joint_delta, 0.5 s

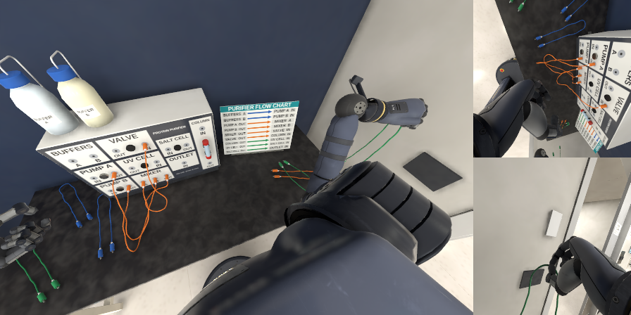R joints 7 22 58 122 -64 -88 56, 123 -707 448, -26 -70 -67, -67 -37 64, 0, tips 17 38 107, 19 51 108, 6 45 63, -10 43 56, -22 42 51. L joints 88 82 -88 119 -68 58 -46, 461 231 405, 27 -93 -26, -1 -27 96, 21, tips 17 -22 107, 17 -72 108, 6 -43 74, -10 -40 66, -21 -39 59. Torso joints 878. Base. Head -36 52. Camera 111 -44 763, 50 -37 -78, -59 -81 0

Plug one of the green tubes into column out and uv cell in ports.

R508512497499496493485501t501510495i502491494m500500500r500500500l500500500 L500499500500500500500501t500501500i500499500m500500500r500500500l499500500 B500500500 E500500
